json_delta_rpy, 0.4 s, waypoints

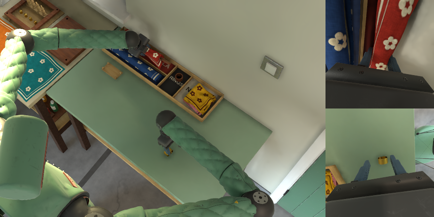R 600 -145 101, -1 -20 -98, -100 1 1, 58. L 956 326 33, 47 -1 -88, 88 0 47, 40. Base. Camera 16 -562 1809, 36 30 -88, 64 -77 0

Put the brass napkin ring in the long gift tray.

{"right": {"position": {"x": -1.4, "y": 33.4, "z": -5.8}, "rotation": {"roll": -19.3, "pitch": 0.4, "yaw": -1.2}, "grip": 0.55}, "left": {"position": {"x": 0.6, "y": 0.6, "z": -0.5}}}
